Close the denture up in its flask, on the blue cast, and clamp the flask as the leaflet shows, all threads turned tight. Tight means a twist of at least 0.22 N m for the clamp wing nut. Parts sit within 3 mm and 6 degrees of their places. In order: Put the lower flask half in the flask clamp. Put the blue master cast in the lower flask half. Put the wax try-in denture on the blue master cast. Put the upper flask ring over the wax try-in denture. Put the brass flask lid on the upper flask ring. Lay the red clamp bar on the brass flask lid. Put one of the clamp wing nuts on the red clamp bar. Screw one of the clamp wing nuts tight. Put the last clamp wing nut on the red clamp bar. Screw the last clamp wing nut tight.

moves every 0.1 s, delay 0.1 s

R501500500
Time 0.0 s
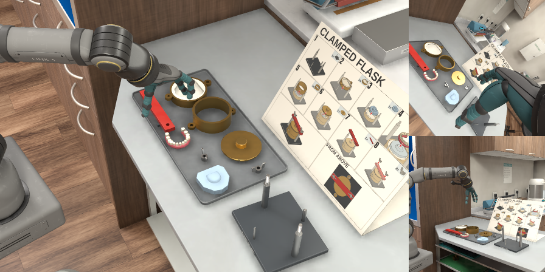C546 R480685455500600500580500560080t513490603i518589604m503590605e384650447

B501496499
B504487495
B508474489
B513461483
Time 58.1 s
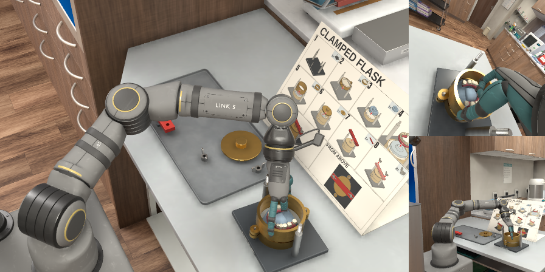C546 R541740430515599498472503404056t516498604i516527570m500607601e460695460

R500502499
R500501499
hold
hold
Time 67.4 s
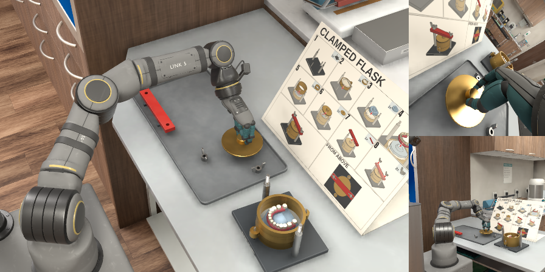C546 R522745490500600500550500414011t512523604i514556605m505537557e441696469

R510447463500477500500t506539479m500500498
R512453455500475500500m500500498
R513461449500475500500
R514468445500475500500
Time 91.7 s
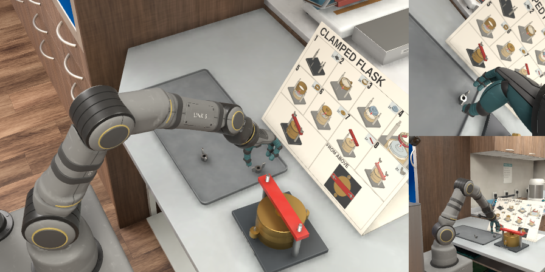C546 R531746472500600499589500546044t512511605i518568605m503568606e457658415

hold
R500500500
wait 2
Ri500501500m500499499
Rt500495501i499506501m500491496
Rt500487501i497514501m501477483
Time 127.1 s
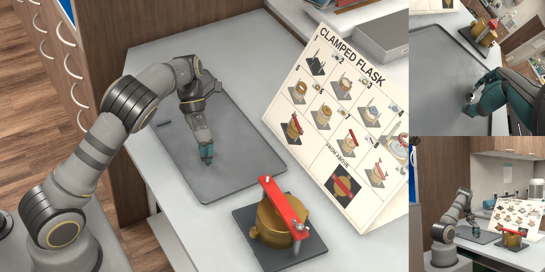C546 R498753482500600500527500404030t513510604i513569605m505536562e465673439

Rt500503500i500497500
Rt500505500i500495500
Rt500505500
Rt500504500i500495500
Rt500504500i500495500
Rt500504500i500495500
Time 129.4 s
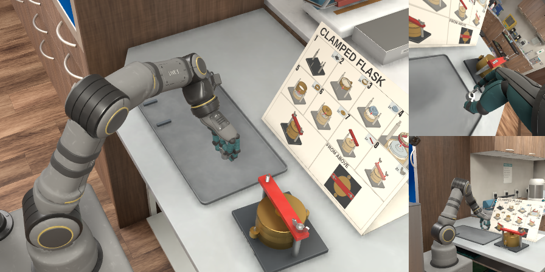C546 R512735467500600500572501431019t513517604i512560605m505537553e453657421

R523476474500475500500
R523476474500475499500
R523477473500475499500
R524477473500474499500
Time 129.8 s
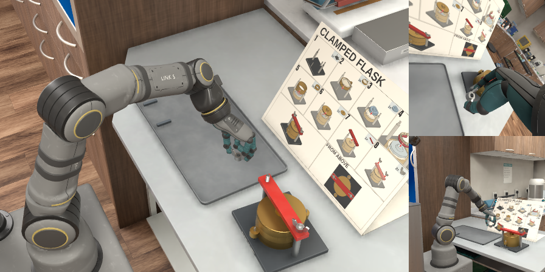C546 R519728459499600500588501453019t513517604i512560605m505538553e444653415

R524479472500474500500
R525481472500474500500
R524486473500476500500
R523491475500478500500
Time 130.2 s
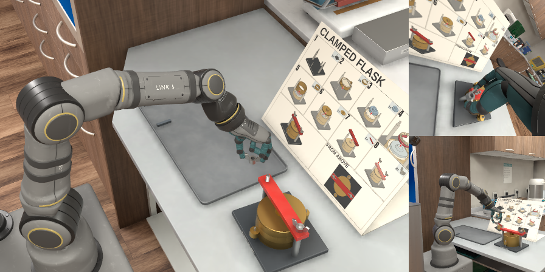C546 R526721450499600500598501480019t513517604i512560605m505538553e437651412

R518500481499482499500
R513507486499486499500
R507509492
R503507496500496500500
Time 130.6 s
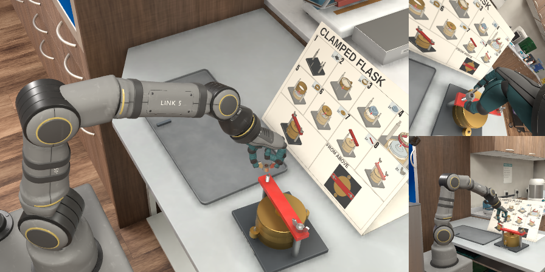C546 R532720444500600500600500501019t513517604i512560605m505538553e437651411

hold
hold
hold
hold
R501499500501500500500
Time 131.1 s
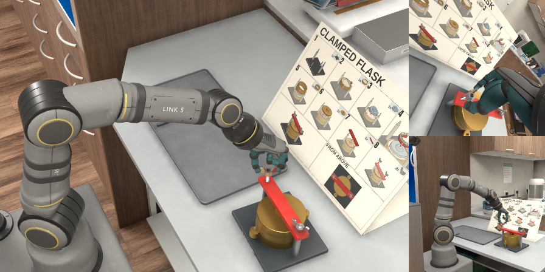C546 R533722443500600500600500505019t513517604i512560605m505538553e438651410

R501500500502500499500
R501502500
R501504500
R500505500
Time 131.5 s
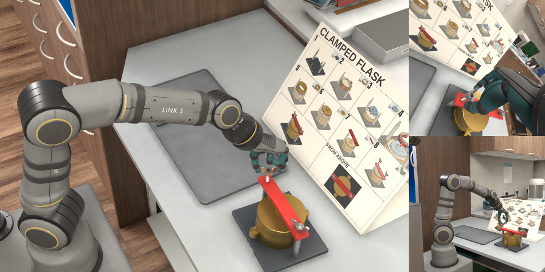C546 R533722443501600501600499505019t513517604i512560605m505538553e437651410

R500505500
R500504500
R501503500
R501503500
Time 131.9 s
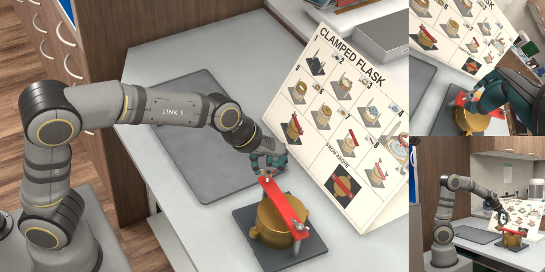C546 R533723443501600501600499505019t513517604i512560605m505538553e438651410

R501503500
R500504500t500511498
R500505500
R500506500
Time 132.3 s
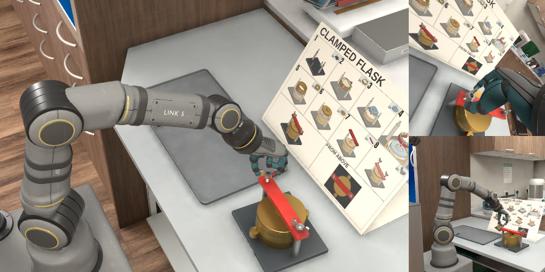C546 R533724443501600501600499505019t513517604i512560605m505538553e438651410

R501505500
R501504500
R501503500
hold
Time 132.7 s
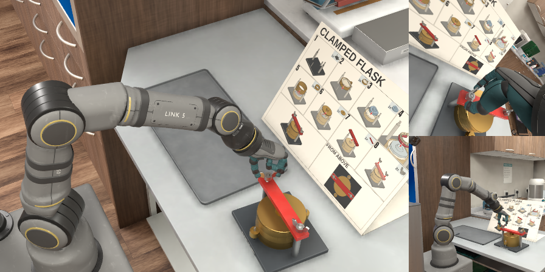C546 R533726443501600501600499505019t512517604i512560605m505538553e439651410

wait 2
Rt500505499i501494499
Rt501500500i500499500
R500499499t500499500i500501500
R500497499t500499500i500502500
R500491500500499501500t500498500i500502500
R500485500500498502500t500497500i500502500
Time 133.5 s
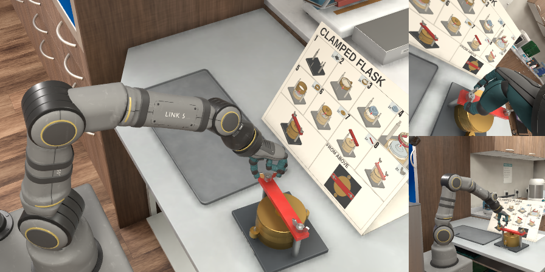C546 R533726443501600501600499505022t512515604i512562606m505538553e439651410

R499481499499494503500t500491500i500509500m500499504
R496481498498491505500t501490500i501510499m500499506
R490487496498487508500t501494500m500499507
R484493494498485509500t500498500i500502500m500500505
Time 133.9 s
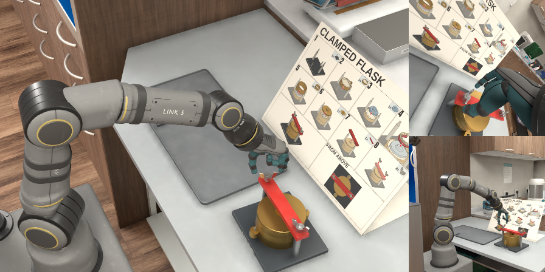C546 R532721443498600500600502509032t512508604i512570606m505537556e438651410

R480498493498484510500t500501500m500500504
R479501493498485509500
R485501494498489507500i500499500
R491501497
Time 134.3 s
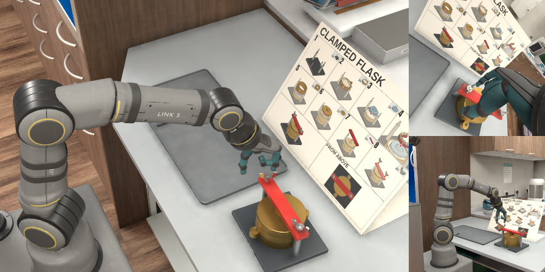C546 R526720441489599497596512525035t513507604i512572605m505536561e435651410

hold
R500500499500499501500
hold
hold
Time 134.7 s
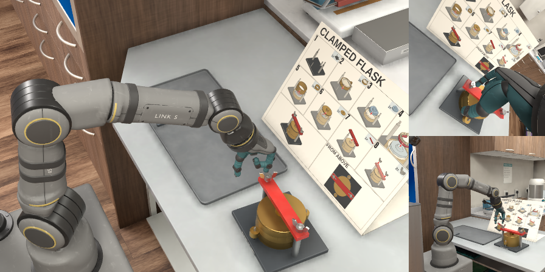C546 R524720440485599495594516530034t513507604i512572605m505536562e434651410

hold
Rt504502501i500503500m500500501
Rt524515500i502516497m499502515
Rt543535489i505532490m498523538
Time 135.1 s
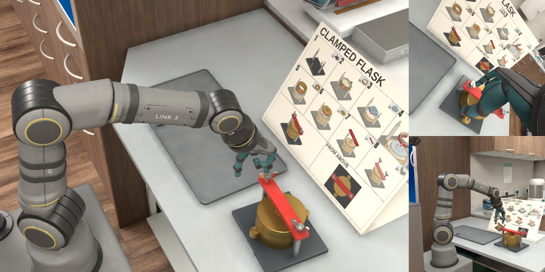C546 R524720440485599495594516531034t515508605i512573605m505536563e434651410

R500500500t543554474i507541480m498567538
Rt521563462i507533481m499585515
Rt495553465i506517487m500574487
Rt486532478i504507493
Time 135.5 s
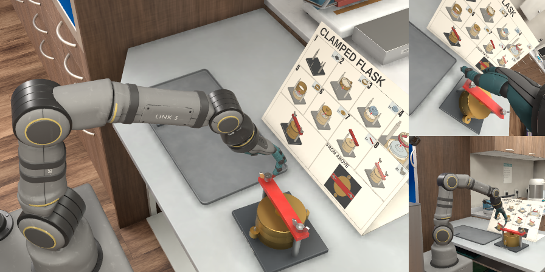C546 R524720440485599495594516531033t564565577i520615587m503605603e434651410

Rt489512493i502501499m500512490
Rt494499504i502495505m500482512
Rt493491511i502486512m501433515
Rt486486514i502482513m501409484
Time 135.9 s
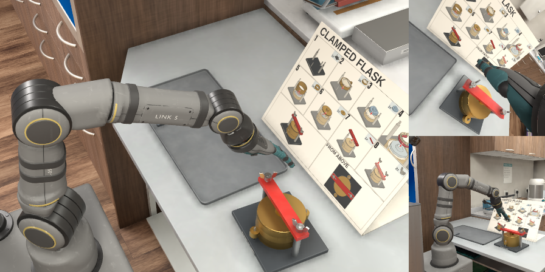C546 R524720440485599495594516531020t549584566i523616587m503618595e434651410

Rt481485511i501481512m501428453
Rt484488506i500487507
Rt489495501i500492504
Rt496497501i500496502
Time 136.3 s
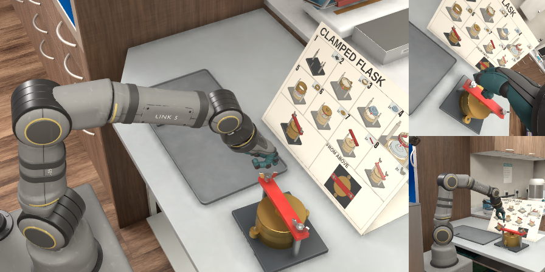C546 R524720440485599495594516531000t530568579i524595600m504534559e434651410

Rt499498501m500500497
R501502500
R501507500t500498500
R501512499
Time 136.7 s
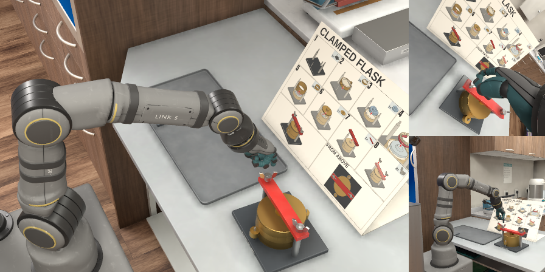C546 R524720440485599495594516531000t528566580i524593602m505534554e434651410

R501515499
R501513499
R501511500
R503507499
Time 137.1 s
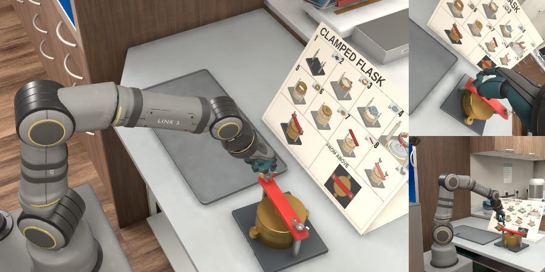C546 R524724440485599495594516531000t527565579i524593602m505534554e436651410

R506504496
R508501491
R509500483
R504500479
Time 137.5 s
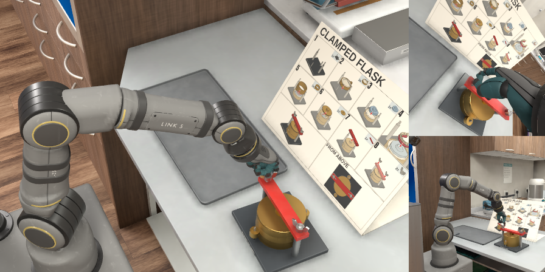C546 R526726438485599495594516531000t527565579i524593602m505534554e437651409

R496500476
R487501480
R479501486i498499501
R476501496i498498501
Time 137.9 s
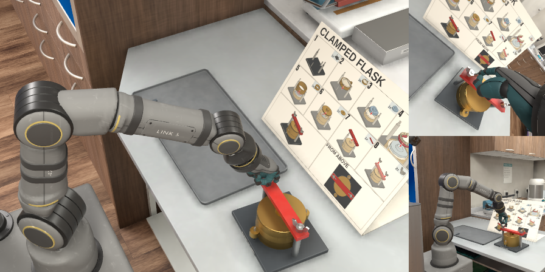C546 R524726432485599495594516531000t527565579i525594601m505534554e435651409

R476500507i498496501
R481500516i499496501
R488500523i500496502
R499500525i501496502
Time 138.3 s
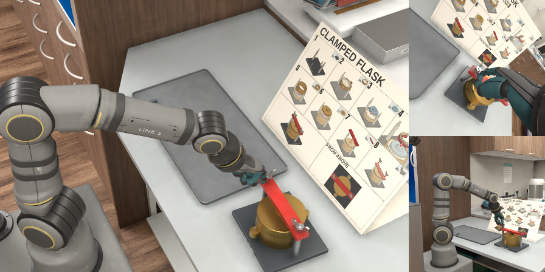C546 R517726434485599495594515530000t527565579i522593601m505534554e428650411

R509501524
R518501519
R524501511i502499500
R526500500i503500500
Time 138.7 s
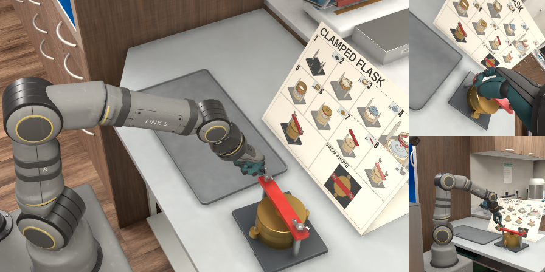C546 R519726440485599495594516530000t527565579i522587604m505534554e431650411

R524500490
R518500481i501503499
R510500475i500504498
R499500474i500505498
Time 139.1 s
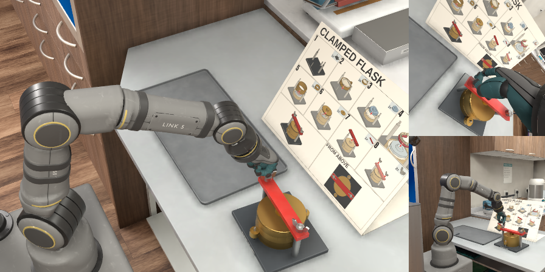C546 R526726438485599495594516531000t527565579i526587604m505534554e438651409

R489500476i499505498
R481500483i499504498
R476500492i498502499
R476500503i497501500
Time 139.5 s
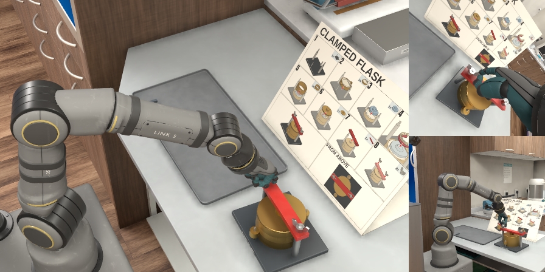C546 R523726431485599495594516531000t527565579i526596600m505534554e434651409

R479500513i497501500e479499512
R486500520i498499501
R495501525i500497501
R505501525i501496502
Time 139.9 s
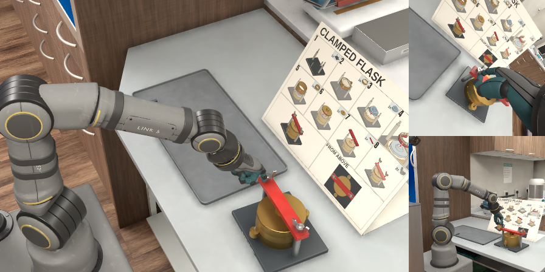C546 R517726434485599495594516530000t527565579i521598599m505534554e428650413

R515501523i504495502
R523501515i505497502
R527501505i505498501
R525500494
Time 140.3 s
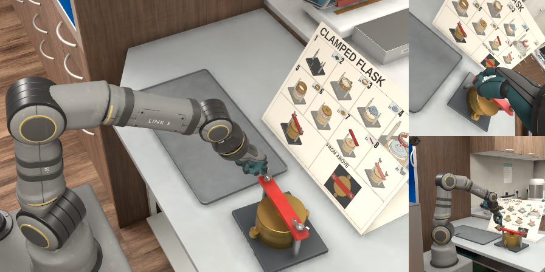C546 R521727441485599495594516530000t527565579i523589603m505534554e432650411

R521500484i502501500
R512500477i500501499
R503500474i499502499
R493500475i499502499
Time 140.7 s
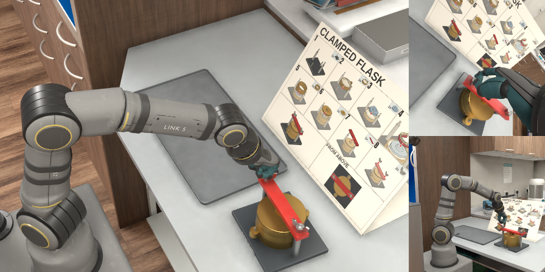C546 R526727437485599495594516531000t527565579i527589603m505534554e439651408

R484500480i499504499
R478500489i498502499
R475501499
R477501509i497499500
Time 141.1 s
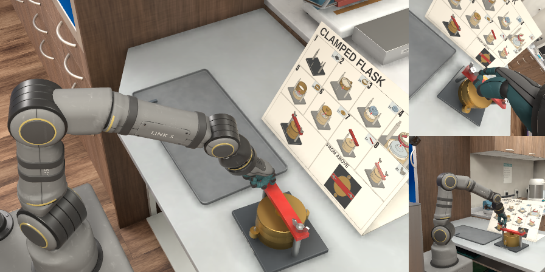C546 R522727431485599495594516531000t527565579i526596600m505534554e433650410

R482501518
R491500523i499496502
R501500526i500495502
R512500523i501497501
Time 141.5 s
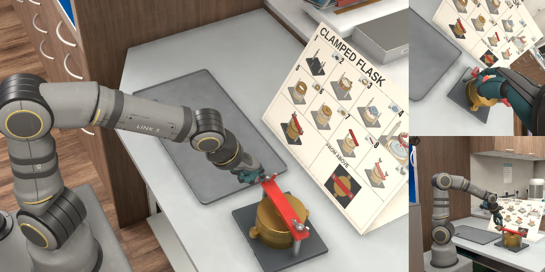C546 R517727436485599495594516530000t527565579i521594601m505534554e427650413

R521501517i502498501
R526500508i502499501
R527500497i503501500
R522500487i503503499
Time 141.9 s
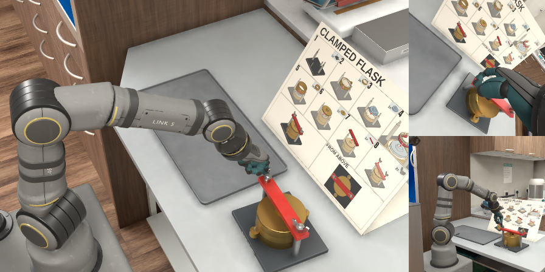C546 R522727441485599495594516531000t527565579i523588604m505534554e434650410

R516500479i502502499
R506500475i500503499
R496501475i499504499
R486501479i499503499
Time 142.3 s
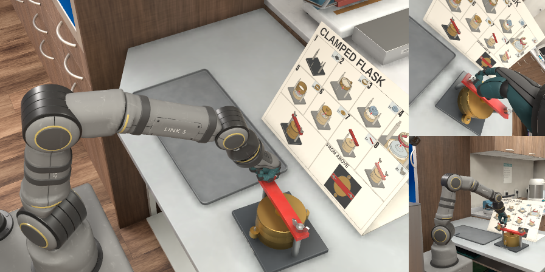C546 R527727435485599495594516531000t527565579i527591602m505534554e439651408

R479500486i498501500
R476500496i497499500
R476500506i497499501
R481501515i498497501
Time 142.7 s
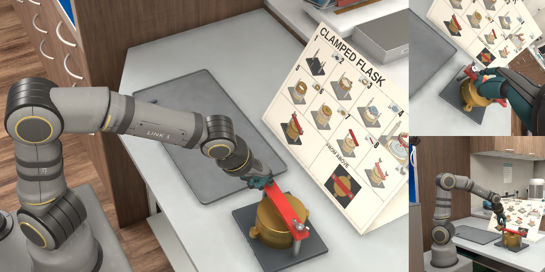C546 R521727431485599495594515531000t527565579i524596600m505534554e432650411

R488501522i499496502
R498501525i501496501
R508500524i501496501
R517500519i502497501
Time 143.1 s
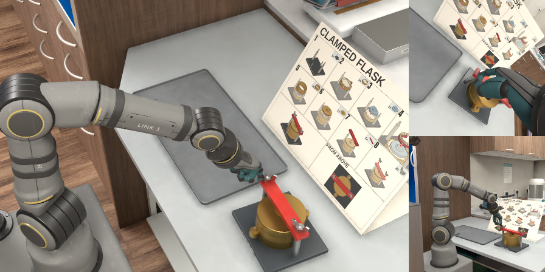C546 R517727437485599495594516530000t527565579i521592602m505534554e428650414

R524500512
R526500501i503501500
R525500491i503502499
R519500484
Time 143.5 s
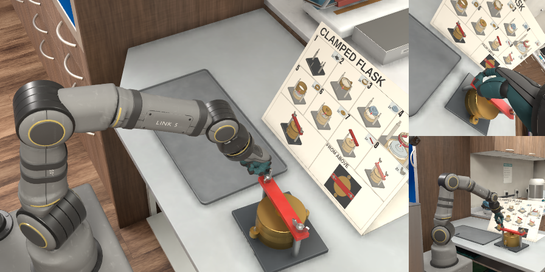C546 R523727441485599495594516531000t527565579i524587604m505534554e436651410

R511501482i501504499
R504500486i500505498
Ri499505498
R499498496
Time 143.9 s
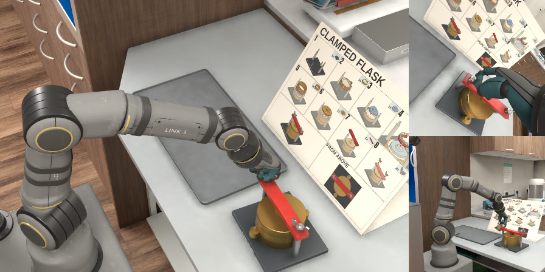C546 R527727436485599495594516531000t527565579i527592602m505534554e439651407

R499494498
R500488499i498501500
R500480500i497500500
R500479500
